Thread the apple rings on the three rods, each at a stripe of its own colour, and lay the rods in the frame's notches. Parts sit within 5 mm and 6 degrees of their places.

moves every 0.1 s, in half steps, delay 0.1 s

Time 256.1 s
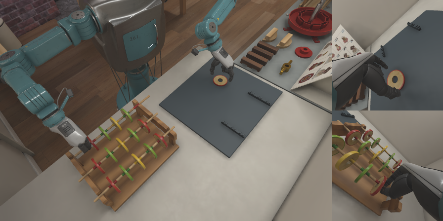C556 R419663323500600500570500429000t516536625i517554626m506545567e353627391 L551677410500600500417500556049t515497624i515410625m507456574e565621489

hold
hold
hold
hold
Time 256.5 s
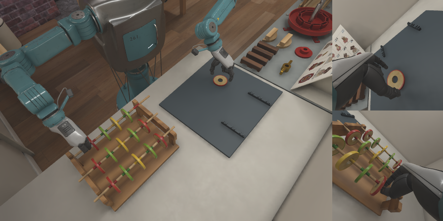C556 R419663323500600500570500429000t516536625i517554626m506545567e353627391 L551677410500600500417500556049t515497624i515410625m507456574e565621489

hold
hold
hold
hold
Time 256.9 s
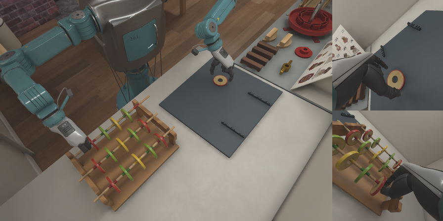C556 R419663323500600500570500429000t516536625i517554626m506545567e353627391 L551677410500600500417500556049t515497624i515410625m507456574e565621489

hold
hold
hold
hold
